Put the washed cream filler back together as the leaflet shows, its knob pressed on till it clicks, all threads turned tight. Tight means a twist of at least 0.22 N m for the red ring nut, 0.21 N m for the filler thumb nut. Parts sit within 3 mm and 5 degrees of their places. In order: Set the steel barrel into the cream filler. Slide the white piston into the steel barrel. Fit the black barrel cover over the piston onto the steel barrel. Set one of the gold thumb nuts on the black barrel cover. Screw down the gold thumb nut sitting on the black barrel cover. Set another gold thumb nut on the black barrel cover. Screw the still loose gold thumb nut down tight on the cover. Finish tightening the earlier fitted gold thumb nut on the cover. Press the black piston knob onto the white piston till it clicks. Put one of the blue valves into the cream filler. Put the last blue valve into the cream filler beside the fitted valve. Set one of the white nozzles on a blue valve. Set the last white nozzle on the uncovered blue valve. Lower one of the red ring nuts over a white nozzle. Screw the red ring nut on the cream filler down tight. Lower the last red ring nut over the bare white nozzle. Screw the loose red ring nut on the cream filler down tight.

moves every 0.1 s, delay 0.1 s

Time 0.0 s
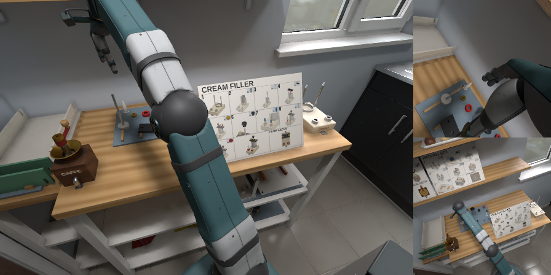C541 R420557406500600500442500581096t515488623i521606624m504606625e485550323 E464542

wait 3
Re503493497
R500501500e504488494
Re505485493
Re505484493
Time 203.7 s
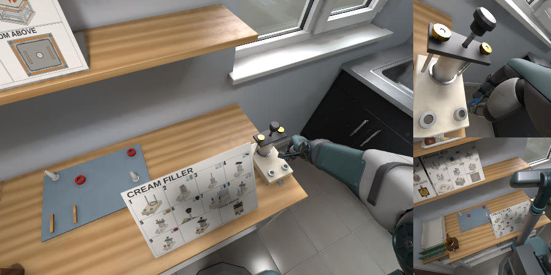C554 R578663348500600499529501596004t516535625i521557626m504550625e554549256 E572554

R507514499
hold
hold
R501500500
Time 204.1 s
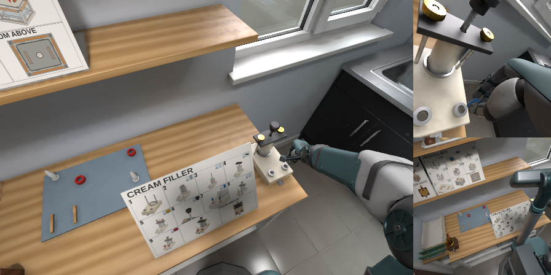C554 R581668348500600500531500595004t516535625i521557626m504550625e557553260 E572554

R501501500
R500510500
R500519500501500500500
R499521500
R500518499
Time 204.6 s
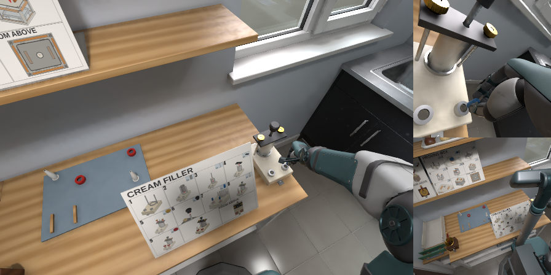C554 R581672348500600500531500595004t516535625i521557626m504550625e557555262 E572554

R500514499
R500513499
R500507500
hold
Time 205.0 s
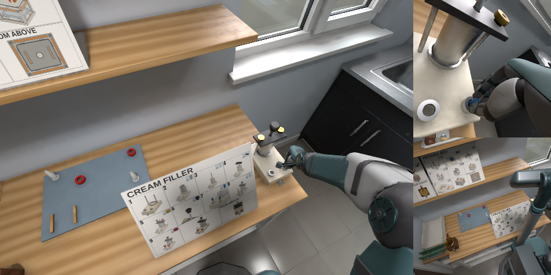C554 R581679348500600500531500595004t516535625i521557626m504550625e558559265 E572554

R500500500
Rt501508497m500501501
R500500500t501506498i499494498
Rt500502499i500498499m501500500
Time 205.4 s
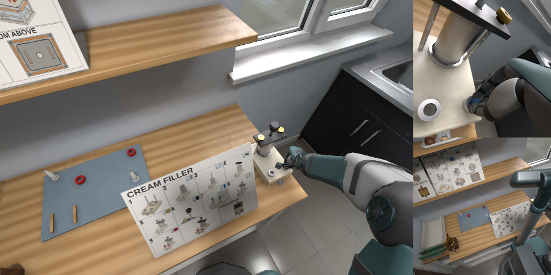C554 R581679348500600501531499595004t516535624i521557626m504551625e558559265 E572554

Rt500499500i500501500m500501499
Rt500497500i500503500m500503499
Rt500495500i500505500m499505500
Rt500488500i500512499m500517500
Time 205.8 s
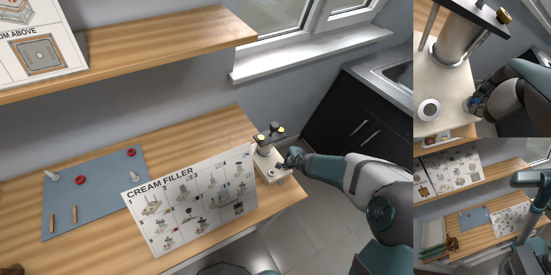C554 R581679348500600501531499595007t515533624i521558626m504552624e558559265 E572554

Rt500492500i500510499m500514500
Rt500496500i500506500m500511501
Rt500501500
hold
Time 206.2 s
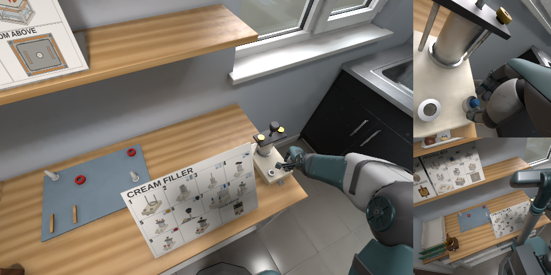C554 R581679348500600501531499595029t515524624i521569625m504567625e558559265 E572554

Ri500499500
hold
R500498500
R500489500
R501478502
R506468508
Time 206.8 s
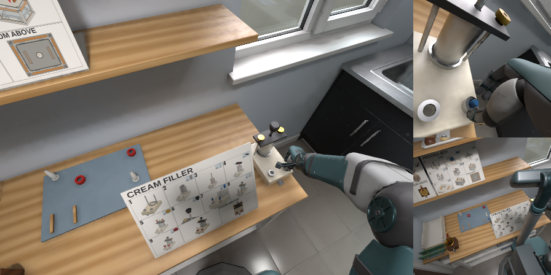C554 R581678348500600500531500595028t515525624i521568625m504568626e558558264 E572554

R512462516501501500500
R517460523
R519460527502502499500
R520460529
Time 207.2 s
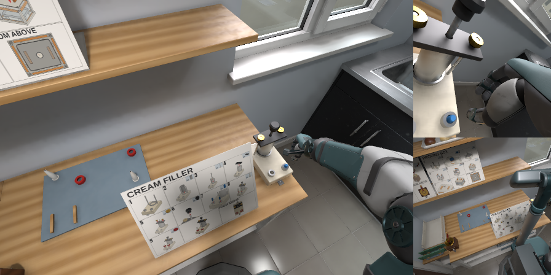C554 R585663354500600501532499595028t515525624i521568625m504568626e558554261 E572554

R521461530502502499500
R521461530502502499500
R521463530503502499500
R521463530
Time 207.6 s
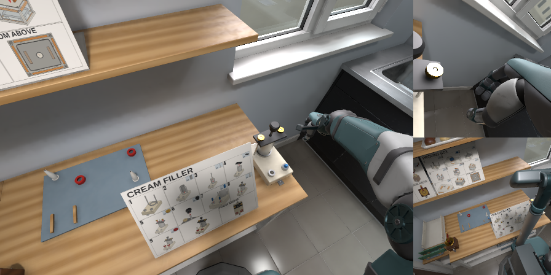C554 R593647366501600504534496594028t515525624i521568625m504568626e560556262 E572554

R520465529502501499500
R517472523502501499500
R512480516502501499500
R506489508
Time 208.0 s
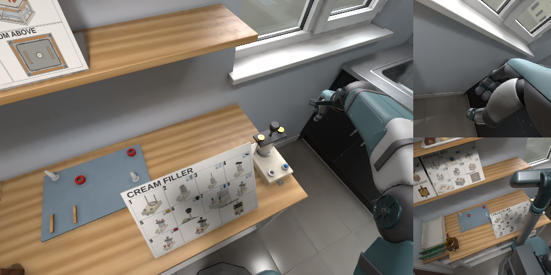C554 R601633378502600506536493593028t515525624i521568625m504568626e563562266 E572554

hold
hold
hold
B499500501
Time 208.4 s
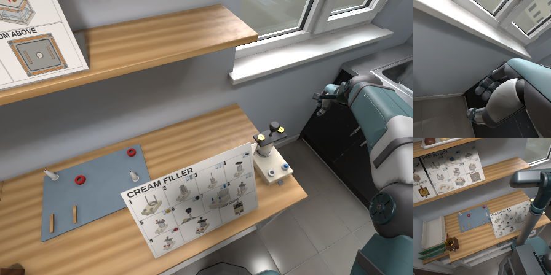C554 R603630380503600507536492593028t515525624i521568625m504568626e563563267 E572554

B490500505
R500500500 B476500512
B463499518
B458499521
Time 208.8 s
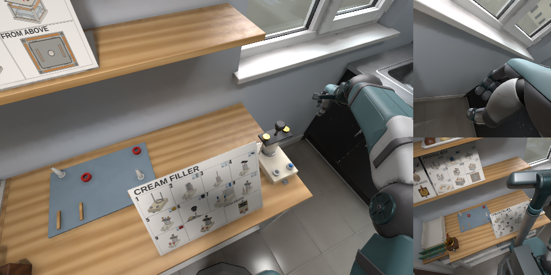C554 R602630380503600507536492593028t515525624i521568625m504568626e565563267 E572554

B464499517
B479500509
B491500503
B490500500
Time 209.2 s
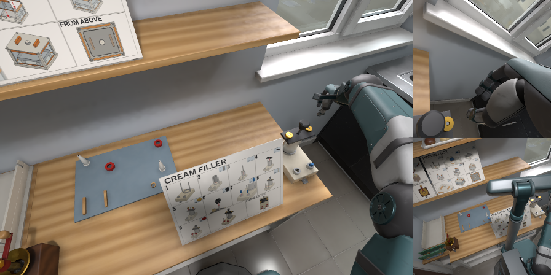C554 R604630380503600508536492593028t515525624i521568625m504568626e565563268 E572554

B480500501
B469500502
B459500503
B451500503
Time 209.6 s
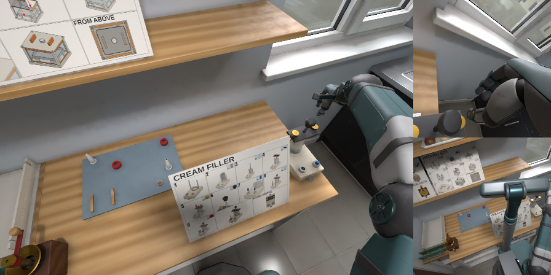C554 R603630380503600507536492593028t515525624i521568625m504568626e565563268 E572554

B444500503
B438500504
B433500504
B429500505
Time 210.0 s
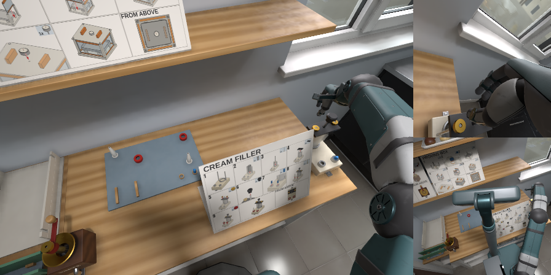C554 R603630380503600507536492593028t515525624i521568625m504568626e567563268 E572554

B428500505
B428499505
B430499505
B433500503
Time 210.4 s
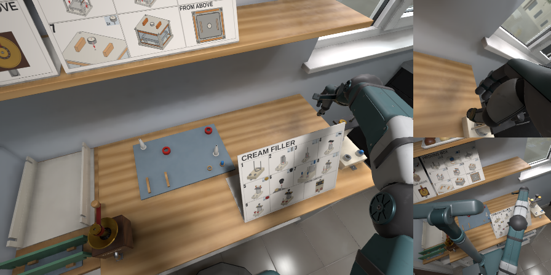C554 R603630380503600508536492593028t515525624i521568625m504568626e567563268 E572554

B437500502
B443500503
B451500504
B459500502
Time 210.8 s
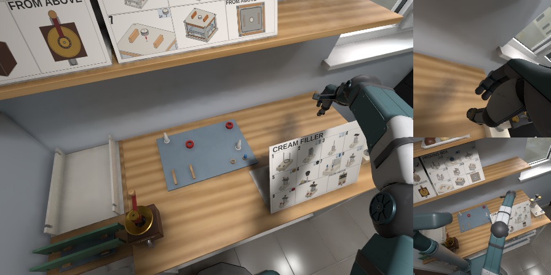C554 R603630380503600508536492593028t515525624i521568625m504568626e566563268 E572554

B469500502
B478500501
B488500501
hold
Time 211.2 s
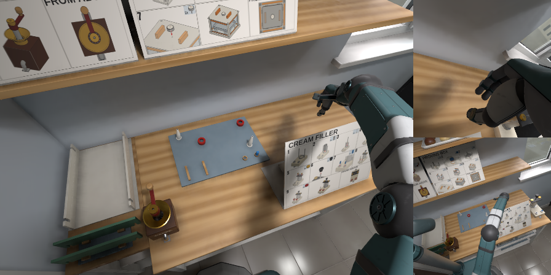C554 R603630380503600508536492593028t515525624i521568625m504568626e564563267 E572554

hold
B499500500
B497500500
B496500500
